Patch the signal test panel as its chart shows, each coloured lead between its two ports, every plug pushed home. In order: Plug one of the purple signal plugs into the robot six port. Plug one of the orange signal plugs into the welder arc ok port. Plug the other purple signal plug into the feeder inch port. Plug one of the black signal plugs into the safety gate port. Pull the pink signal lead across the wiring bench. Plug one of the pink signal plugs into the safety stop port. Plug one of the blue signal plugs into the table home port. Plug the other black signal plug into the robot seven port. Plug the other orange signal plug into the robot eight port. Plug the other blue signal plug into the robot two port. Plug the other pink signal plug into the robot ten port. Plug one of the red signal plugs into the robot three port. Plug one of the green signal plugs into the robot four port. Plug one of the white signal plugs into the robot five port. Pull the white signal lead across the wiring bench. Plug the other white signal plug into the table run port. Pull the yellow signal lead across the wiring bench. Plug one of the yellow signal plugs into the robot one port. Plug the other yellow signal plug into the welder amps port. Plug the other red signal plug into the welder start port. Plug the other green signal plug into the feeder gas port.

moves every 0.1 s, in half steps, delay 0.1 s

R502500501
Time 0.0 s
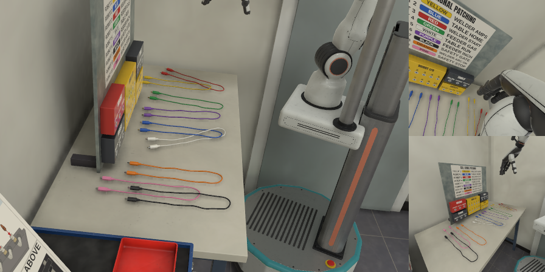C534 R532613638500600500409500542136t521485675i530648677m506649678r482650673l460647646e665570641

B501504500
R501498503 B502515500
B503530500
B505543499
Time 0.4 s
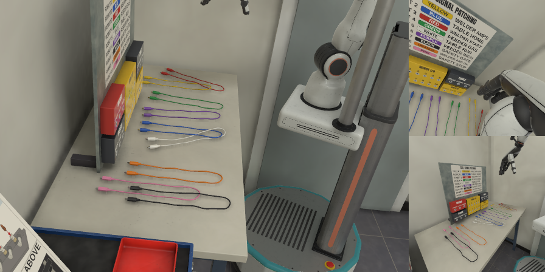C534 R530613636500600500409500542136t521485675i530648677m506649678r482650673l460647646e663570639

B506552499
B507556499
B507556499
B506552500
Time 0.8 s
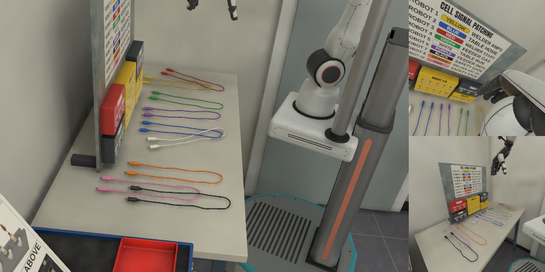C534 R517613615500600500410500543136t521484675i530648677m506649678r482650673l460647646e652570620

B505546500
B504534499
B502519499
hold
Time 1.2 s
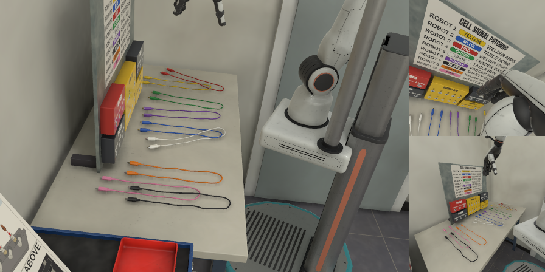C534 R508613600500600501410500543136t521484675i530648677m506649678r482650673l460647646e641570603

R505498504
hold
hold
R500500500
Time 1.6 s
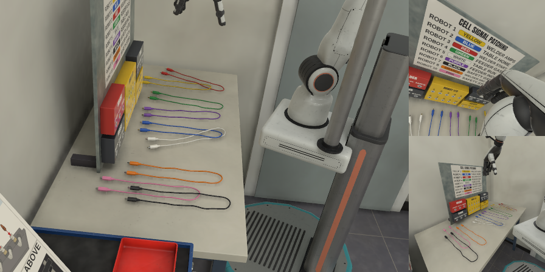C534 R508613600500600500410500543136t521484675i530648677m506649678r482650673l460647646e641570602

Ri499500500m500495500
Ri497500500m500466495r500478502l501493503
Ri494500500m501428470r500439488l503462509
Ri493500499m502430444r503414448l509420487
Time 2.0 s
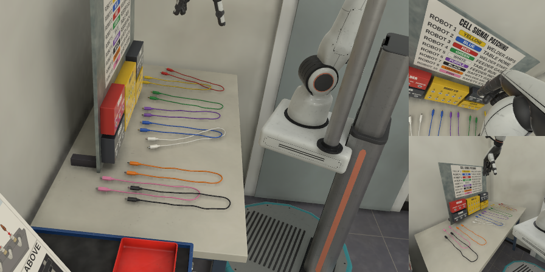C534 R508613600500600500410500543129t521485675i528648677m506622675r482633674l461640649e640570602

Rm503459442r503438427l509421448
Rm502486467r502477446l505457436
Rm501496489r501498479
Rm500498493r501500496l501502485
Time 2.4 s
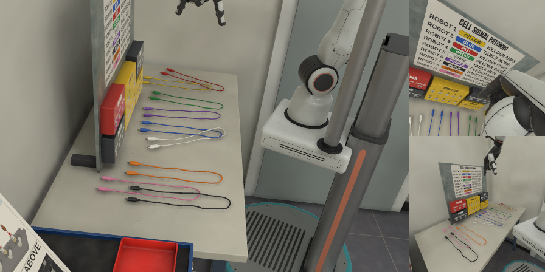C534 R508613600500600500410500543097t521484675i522643678m509563612r485556601l469553594e640570602

Rt500501500i499500500r501501494l501502494
R494506508499506502500t500507501i500495500m500500496
R484514514498512504500t500512501i500490500
R474526525498520504500t500515501i500489500
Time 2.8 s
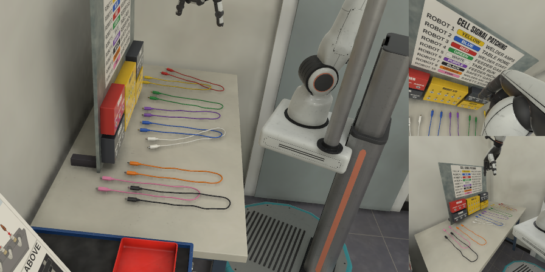C534 R507614601499600500411499546089t522489676i521638679m509562606r486557594l470556585e640569602

R466534533497526505500t500513500i500489499
R461540539496530509500t500512500i500489500
R458544544495532511500t500512500i500489500
R457548546497534512500t500512500i500487498
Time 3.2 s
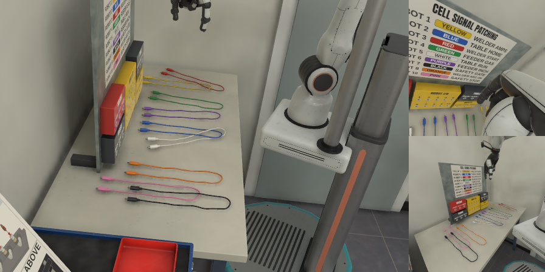C534 R499622608494600497422497563064t522507677i521623678m509562606r486557594l470556585e635568601

R457550546497534514500t500511500i500488494
R458552544497532516500t500509496i501488485
R461554548497532516500t500509489i502488481
R463558549494534517500t501510483i502490487
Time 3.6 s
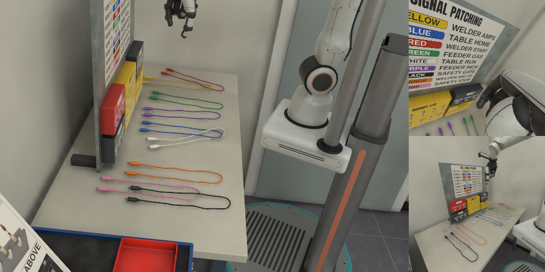C534 R488633618484599496441494580040t522522674i522604666m509562606r486557594l470556585e627567600

R464556547494532517500t500505489i501490495
R466560546495530520500t500504490i501490499
R469564545495530520500t501508494i501494500
R472566544492530521500t502511496i501495500
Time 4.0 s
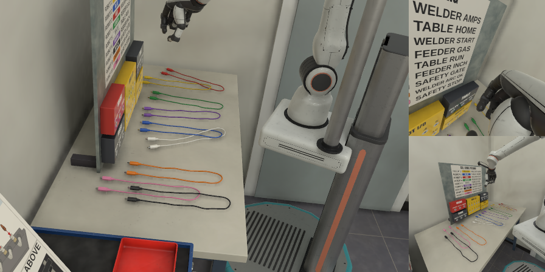C534 R480646628470595496462492592024t522531657i524591657m509562605r486557594l470556585e618567599

R474570545489530522500t501509499
R479568539489526519500t501506499
R486564533489522517500t501502499
R490550524493518514500t501502500
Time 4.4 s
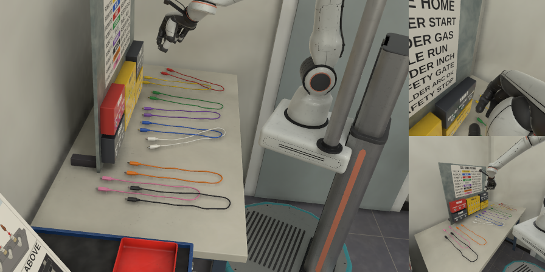C534 R473661637457590495483497598011t524542655i525588657m509562605r486557594l470556585e608568600

R496536518495514511500t500503500
R499518511496508507500t500501500i500497499
Ri500499500
Rt500501500
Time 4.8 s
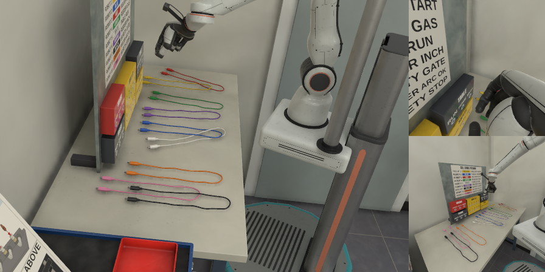C534 R471668640450587495491500600009t525544655i525587657m509562605r486557594l470556585e603569601

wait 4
R504498502
hold
hold
hold
R502502501
R502510501e500512500
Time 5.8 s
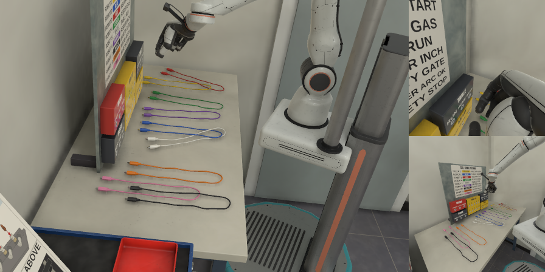C534 R472668641450587496491500600008t525545655i525587657m509562605r486557594l470556585e603569601

R502522501e500524500
R504530500e502534501
R503536499e500538500
R502546501e496542500
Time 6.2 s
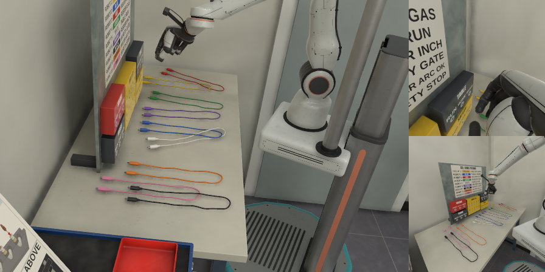C534 R472672641450587496491500600008t525545655i525587657m509562605r486557594l470556585e603573601

R502548501e496542500
R502546501e497542501
R502540501e500542500
R502538501e500542500
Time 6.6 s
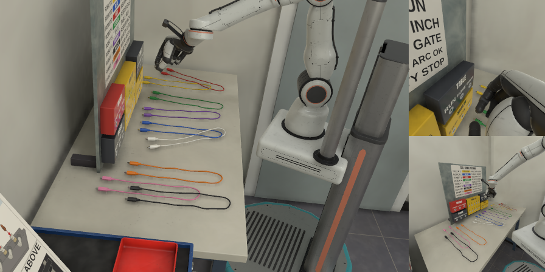C534 R472683641450587496491500600008t525545655i525587657m509562605r486557594l470556585e602582601

R502538501e500540500
R502536501e500538500
R504536502e500540500
R502536501e500540500
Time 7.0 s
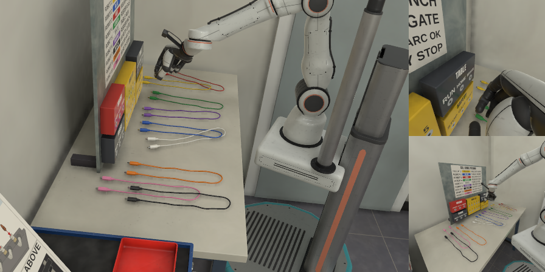C534 R471692641450587496491500600008t525545655i525587657m509562605r486557594l470556585e602591601

R503536499e500540500
R503540499e500540500
R502538501e500540500
R502538501e500540500
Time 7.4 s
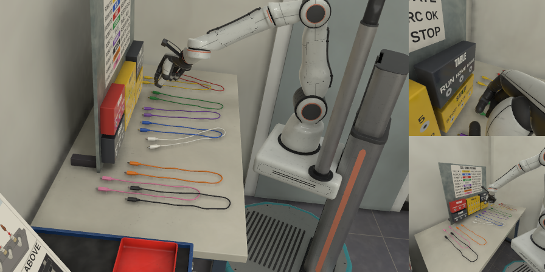C534 R472701640450587496491500600008t525545655i525587657m509562605r486557594l470556585e602600601

R502534501e500540500
R502540501e500540500
R502540501e500540500
R502538501e500540500
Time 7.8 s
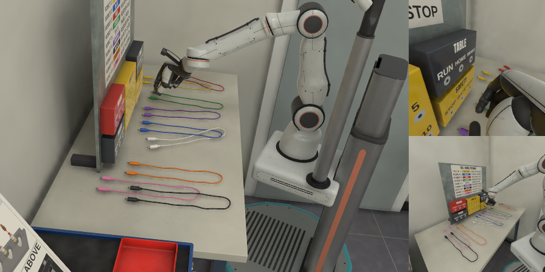C534 R471709641450587496491500600008t525545655i525587657m509562605r486557594l470556585e602609601

R502534501e502540501
R502538501e500540500
R503540499e500540500
R503538499e500540500
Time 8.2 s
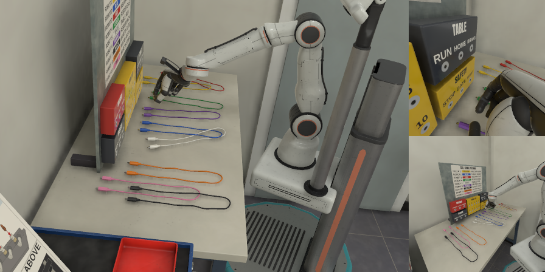C534 R472718641450587496491500600008t525545655i525587657m509562605r486557594l470556585e602618601

R502528501e504538500
R502518501e504532500
R502508501e503518499
hold
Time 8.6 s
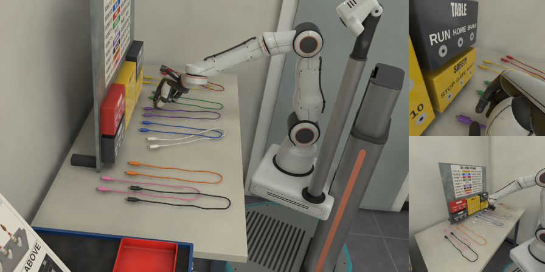C534 R472725641450587496491500600008t525545655i525587657m509562605r486557594l470556585e603626601

hold
hold
R500502500
R496504503
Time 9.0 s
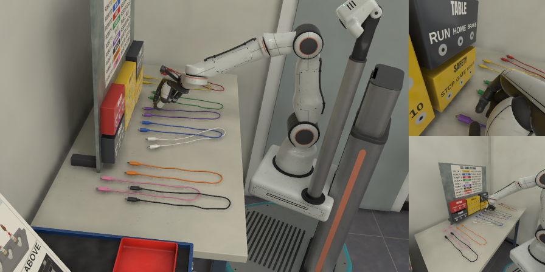C534 R472725641450587496491500600008t525545655i525587657m509562605r486557594l470556585e603626601

R494506504500502500500
R494506504
R493504501
R493504501
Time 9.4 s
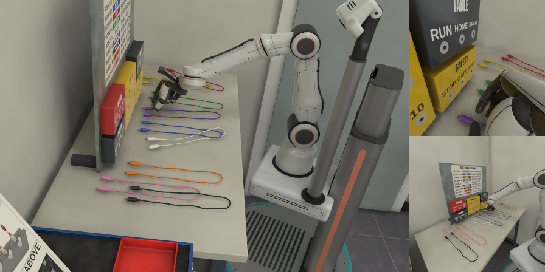C534 R470727641450587496492500600008t525545655i525587657m509562605r486557594l470556585e601627601

R493506501
R495506502
R495506502
R496506505
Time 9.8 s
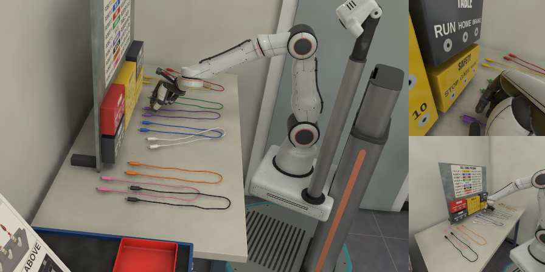C534 R468728641450587496492500600008t525545655i525587657m509562605r486557594l470556585e598627601

R496506505
R496506505
R496506505
R497506505
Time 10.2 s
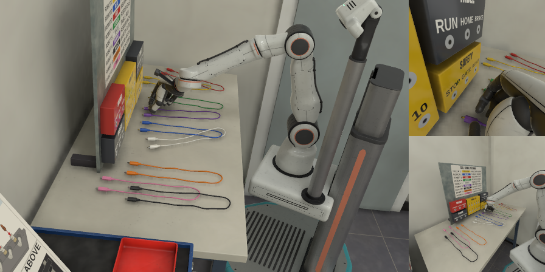C534 R467730642451587496492500600008t525545655i525587657m509562605r486557594l470556585e596628602

R500506504
R500508504
R500508504
R500506504
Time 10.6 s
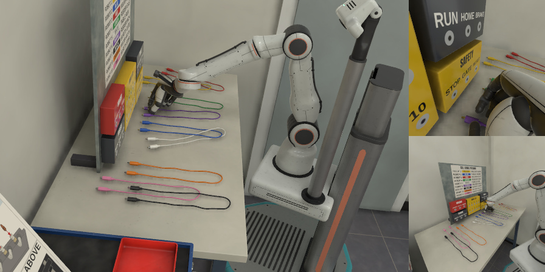C534 R466732643450587496492500600008t525545655i525587657m509562605r486557594l470556585e595628602

R501504503
R502504501t499501500
R502504501
R502508501
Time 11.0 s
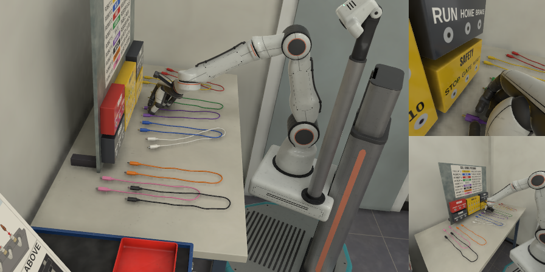C534 R466733643450587496492500600008t525546654i525587657m509562605r486557594l470556585e594629602

R502498501
Ri499501500
hold
hold
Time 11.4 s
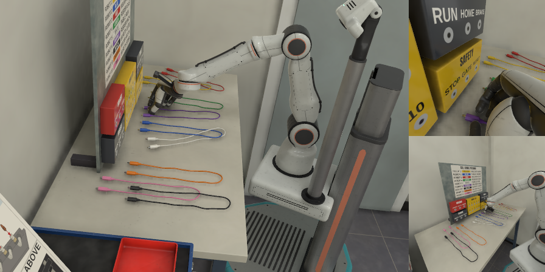C534 R466733643450587496492500600007t524546654i525588657m509562605r486557594l470556585e594629602

Rt500499500
hold
Rt500504500i500495500
R502500501
R502502501t500504500i501495500
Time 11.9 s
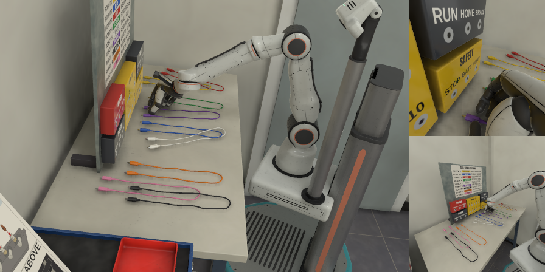C534 R466733643450587496492500600007t524547654i525587657m509562605r486557594l470556585e594629602

Rt500503500i501495500
R502502501i501495500
Rt500498500i500500499
Rt500503498i500496497m500500498r500500498l500500498
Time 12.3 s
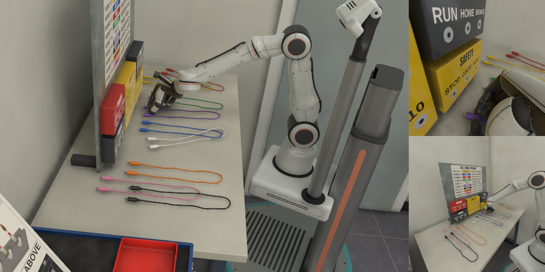C534 R466733643450587496492500600000t525551654i526581657m509562605r486557594l470556585e594629602

Rt501509496i502491495m500499495r500500496l500500496
R504492500t501513494i502487493r500500496l501500496
R506476501i502489494m500500495r500500496l501501496
R509456495500502500500t501511495i502489495m500500495r499500496l501501496
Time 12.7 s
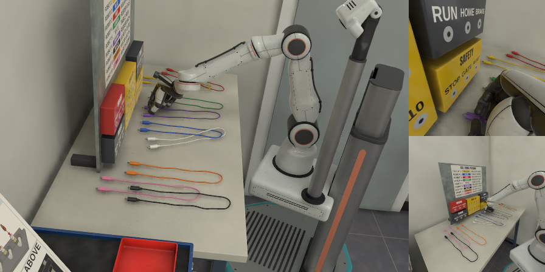C534 R466733643450587496492500600000t525552653i526579655m509561601r486557590l470556581e594629602

R511438486498504499500t501507498i501494498m500500496r499500496
R511434463498506499500t501506498i501495498m500500496r500501496l500501497
R510444434501508498500t501508497i501493497m500500496r500501496l500501497
R506460410501508498500t501509496i501492496m500500496r500501496l500501497
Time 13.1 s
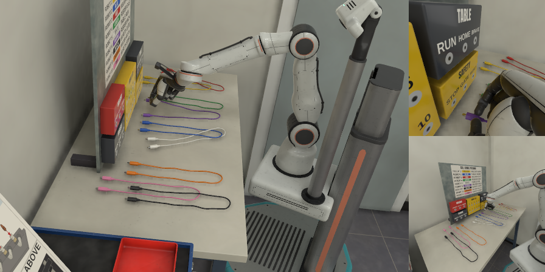C534 R468721640450587497495501600000t525551654i526580656m509561595r486557585l470557577e600627601

R504476400499508497500t501511495i501490495m500501496r500501497l500501497
R503486394499508497500t502512494i502489494r500502498
R503494394499506497500t502513494i502488494m500502498r499502498l500501499
R504498395498506499500l500501499
